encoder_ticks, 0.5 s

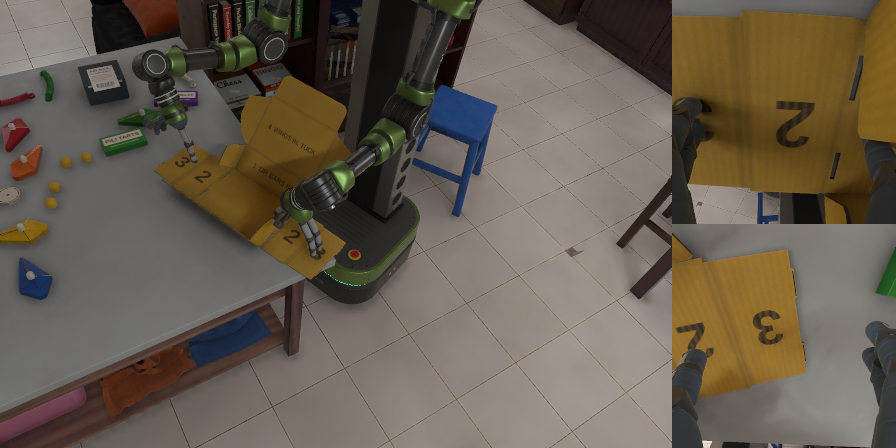R joints 13 16 87 36 -106 89, 551 -281 818, -1 -8 -100, -6 -99 8, 126, tips 0 -75 145, 12 73 147, -12 73 146. L joints 1 12 83 40 -94 92, 540 155 767, 1 0 -100, -1 -100 0, 126, tips 0 74 146, 12 -74 146, -12 -74 146. Torso joints 618. Base. Camera 1216 701 1886, -54 -34 -77, -62 78 9
2201,2229,3034,2461,838,3064,126,0,-75,145,12,73,147,-12,73,146,2054,2180,2994,2502,984,3093,126,0,74,146,12,-74,146,-12,-74,146,618,0,0,2048

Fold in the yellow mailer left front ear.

2190,2452,2658,2442,972,2981,126,0,-76,146,12,74,147,-12,74,146,2052,2178,2991,2497,985,3092,126,0,74,146,12,-74,147,-12,-75,146,618,0,0,2048
